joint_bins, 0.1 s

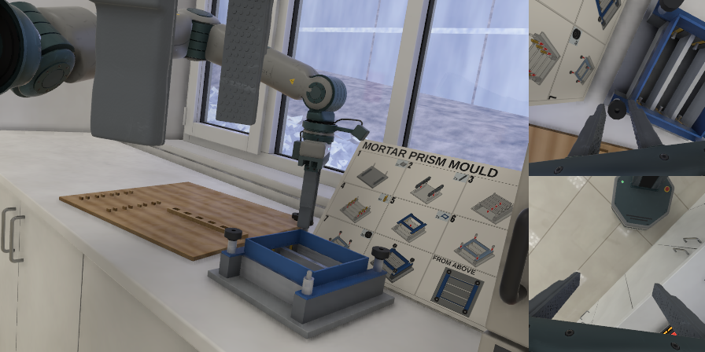R joints 116 38 -85 111 -63 101 -103, 496 -163 347, 0 0 -100, 0 100 0, 128. L joints -37 106 24 104 -81 73 20, 490 563 101, 0 0 -100, -2 -100 0, 40. Torso joints 741. Base. Camera 575 -384 361, -19 96 -19, 97 21 13

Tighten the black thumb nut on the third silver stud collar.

128 128 128 128 128 128 128 255 130 128 126 128 128 127 171 79 128 128 128 128
